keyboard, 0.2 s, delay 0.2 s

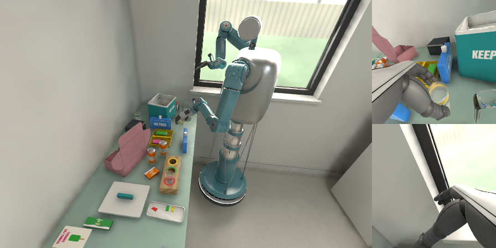R 115 411 1409, -86 47 22, 24 0 97, 96, tips 15 -12 123, 21 106 124, 4 106 125. L -4 746 1118, -20 91 35, 87 0 50, 64, tips 15 -7 125, 21 -86 126, 4 -87 125. Base. Camera 837, 2 57 82, 100 -4 0

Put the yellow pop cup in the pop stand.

-
